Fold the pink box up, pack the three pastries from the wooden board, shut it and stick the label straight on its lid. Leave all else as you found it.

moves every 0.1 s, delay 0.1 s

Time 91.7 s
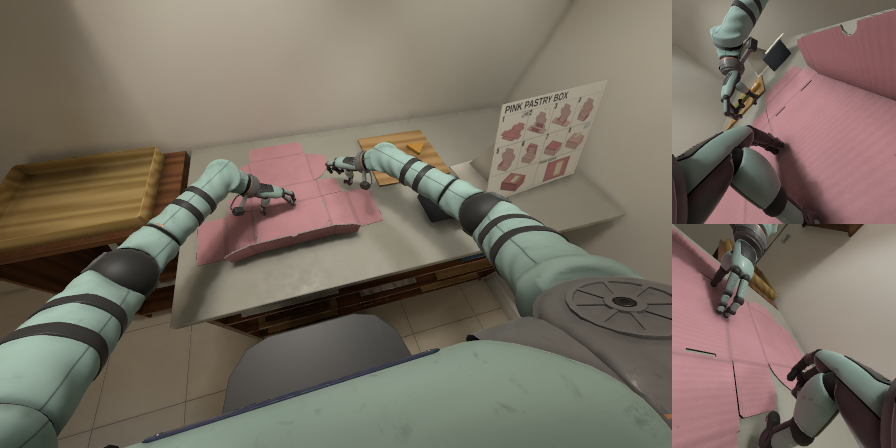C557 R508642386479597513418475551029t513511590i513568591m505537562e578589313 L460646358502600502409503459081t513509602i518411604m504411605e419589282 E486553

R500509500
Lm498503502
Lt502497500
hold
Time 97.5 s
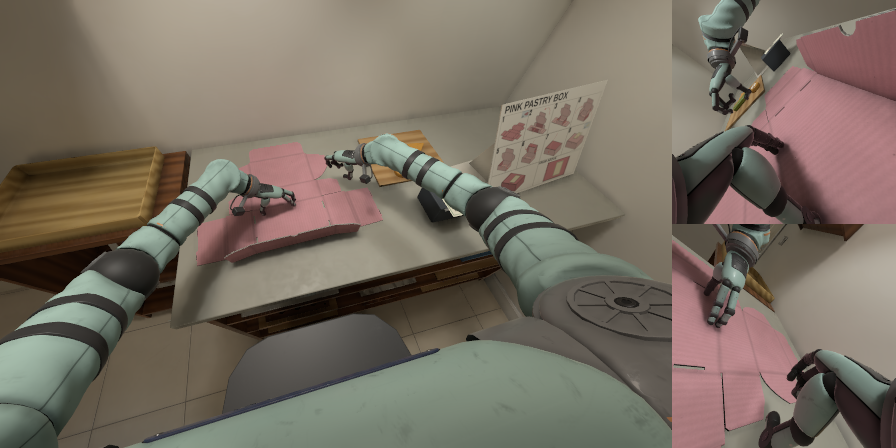C557 R507634386479597513418475551029t513511590i513568591m505537562e581585314 L460646358502600502409503460081t513509602i518411604m503411605e419589282 E486553

R493485475499512500500
R491495466498516500500
R490498462499517500500
R490499462500518501500
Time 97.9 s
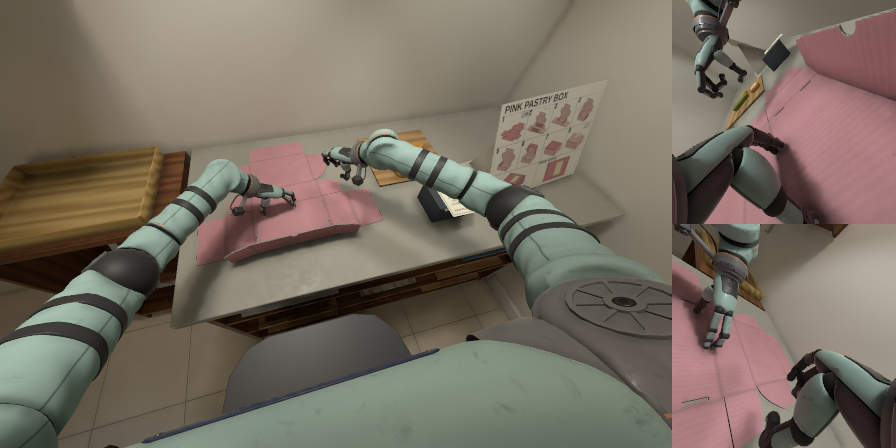C557 R504624375483597516428476565029t513511590i513568591m505537562e588584311 L460646358502600502409503460081t513509602i518411604m503410605e419589282 E486553

R491500463500519501500
R491499463499519500500
R491499463499518500500 Lm497499502
R490500462499518499500
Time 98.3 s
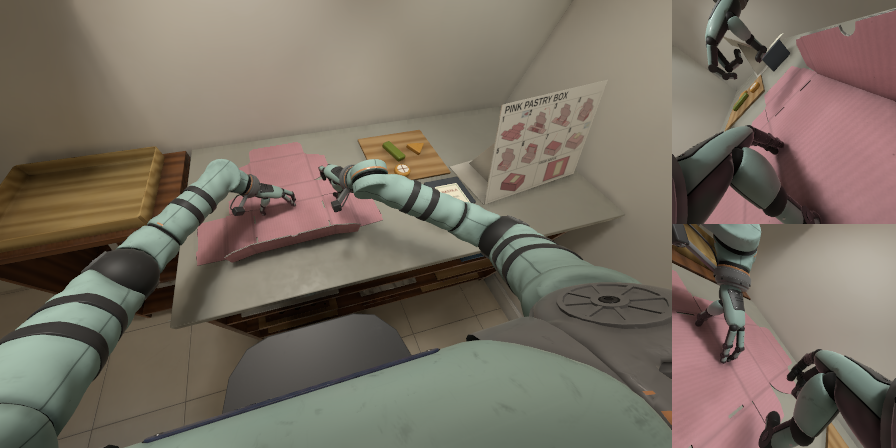C557 R501623360486597521446475580029t513511590i513568591m505537562e586597302 L460646358502600502408503460081t513509602i518411604m503410605e419589282 E486553

R490501462499518499500
R490501463500518499500
R490503465499517499500 Lm498499501
R489506468499516499500e465523469
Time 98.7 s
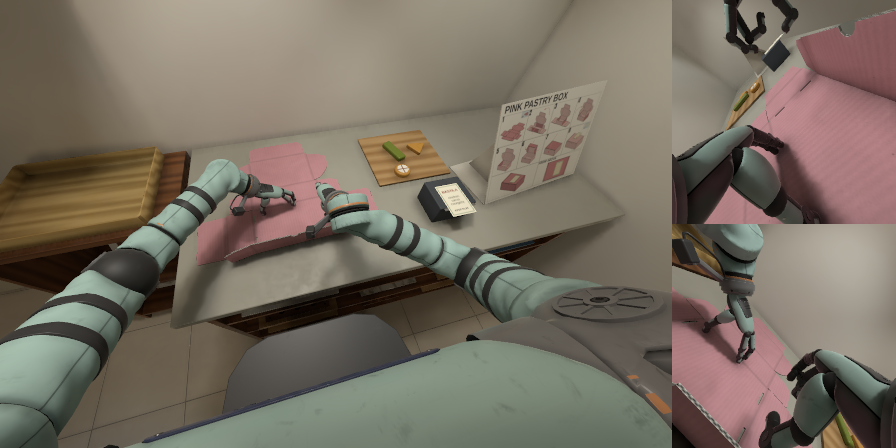C557 R496623341492597524473475593029t513511590i513568591m505537562e574611291 L460646358502600502409503460081t513508602i518411604m503410606e419589282 E486553

R487512478499511499500
R486519488499505499500
R487522495499502499500 Lt504498500
R488521501
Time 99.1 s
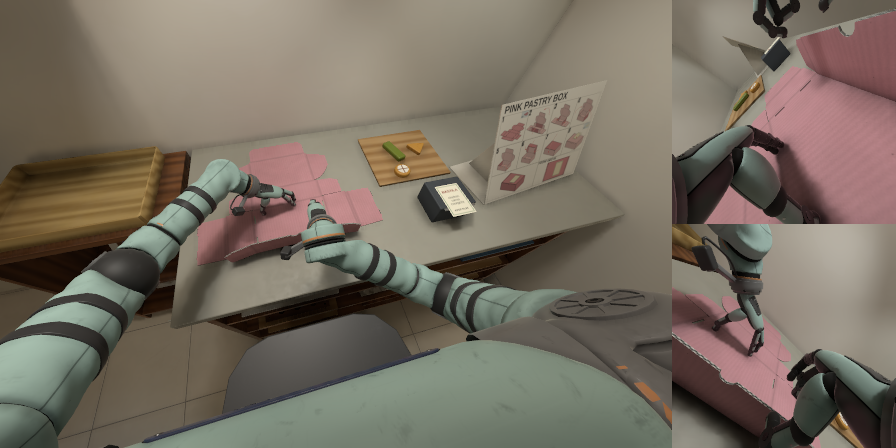C557 R491627330497597525490475596029t513511590i513568591m505537562e563618282 L460646358502600502409503460081t513508602i518411604m503410605e419589282 E486553

R490512510 Lm498500501
R493503520e496492516
R497501529e499489522
R500502535e501488522
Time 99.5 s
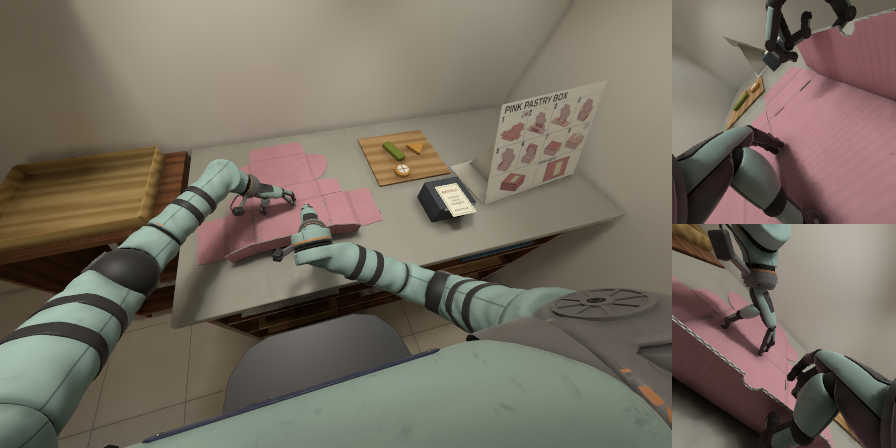C557 R487633334498597524490476597029t513511590i513568591m505537562e561617284 L460646358502600502409503460081t513508602i518411604m503410605e419589282 E486553

R500507533e502489519
R498511528e501490516
R498513522
R497514517
